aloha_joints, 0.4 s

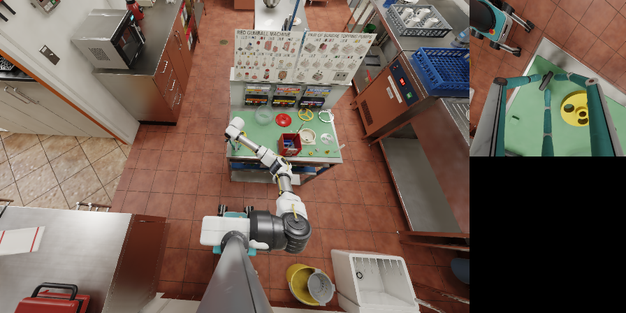R joints 54 9 -66 78 54 -98 57, 590 20 921, -5 0 -100, 100 4 -5, 33, tips 0 -23 200, 20 11 199, -20 11 200. Torso joints 522. Base. Camera 36 -1 2023, 40 2 -92, 6 -100 0
[0.944, 0.164, -1.158, 1.360, 0.947, -1.708, 0.990, 0.19, 0.000, -0.023, 0.200, 0.020, 0.011, 0.199, -0.020, 0.011, 0.200, 0.522, 0.000, 0.000, 0.000]

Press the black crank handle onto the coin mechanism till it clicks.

[0.941, 0.164, -1.160, 1.358, 0.943, -1.701, 0.988, 0.12, 0.000, -0.014, 0.200, 0.013, 0.008, 0.199, -0.013, 0.007, 0.200, 0.522, 0.000, 0.000, 0.000]
